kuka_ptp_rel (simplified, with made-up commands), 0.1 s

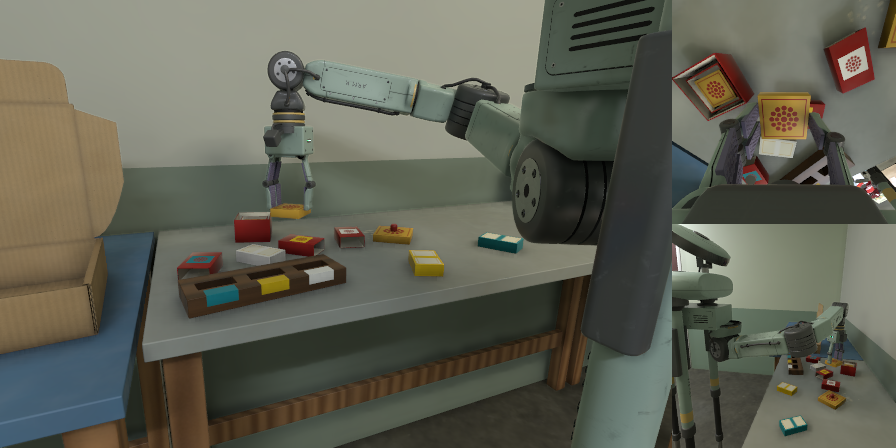R joints 35 103 -78 94 -75 100 -71, 725 126 97, -1 0 -100, -73 -68 1, 62. Torso joints 562. Base. Camera -1 411 245, 85 -46 -25, -47 -88 1

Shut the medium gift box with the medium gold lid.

PTP_REL {A1 -3.27, A2 0.04, A3 -0.83, A4 -5.33, A5 -1.05, A6 0.55, A7 -6.01}
GRIP(60.0)
